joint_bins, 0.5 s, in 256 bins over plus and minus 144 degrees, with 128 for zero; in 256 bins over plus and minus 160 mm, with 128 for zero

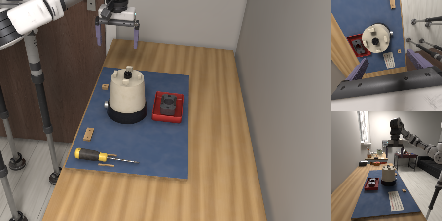R joints 60 108 -65 119 -61 102 -43, 606 32 275, 0 0 -100, -94 -33 0, 110. Torso joints 601. Base. Camera 1122 -900 827, -26 75 -61, 92 38 8

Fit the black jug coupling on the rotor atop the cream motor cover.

done
